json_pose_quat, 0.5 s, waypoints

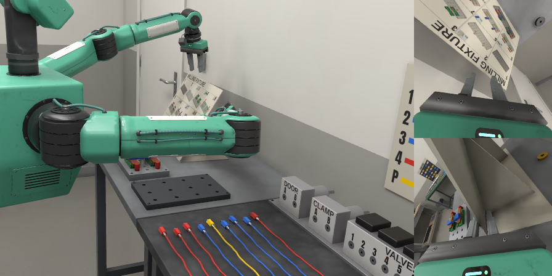R 660 99 98, -4 88 -48, 82 -24 -51, 17. L 830 358 296, 24 8 -97, -32 95 0, 37. Base. Camera -220 -1151 549, 57 77 -29, 81 -58 6
{"right": {"position": [0.660, 0.099, 0.098], "rotation": [0.458, -0.756, -0.410, -0.224], "gripper": 0.017}, "left": {"position": [0.830, 0.358, 0.296], "rotation": [0.127, -0.159, 0.979, 0.023], "gripper": 0.037}, "base": [0.000, 0.000, 0.000]}

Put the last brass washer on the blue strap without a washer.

{"right": {"position": [0.652, 0.101, 0.098], "gripper": 0.000}}
